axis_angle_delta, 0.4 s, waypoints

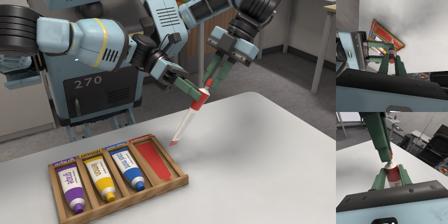R 513 148 179, 84 39 -38, 54 -69 48, 36. L 519 179 212, 0 -58 -81, 91 34 -25, 17. Base. Camera 1117 -204 553, -78 35 -51, 43 90 -5

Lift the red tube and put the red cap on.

right position: 0.0 0.0 0.2; rotation: 0.29 -0.87 0.41 0.3; gripper: 3.0
left position: 0.0 -0.3 -0.4; rotation: 0.91 0.35 0.23 0.1; gripper: 0.9
base: 0.0 0.0 0.0
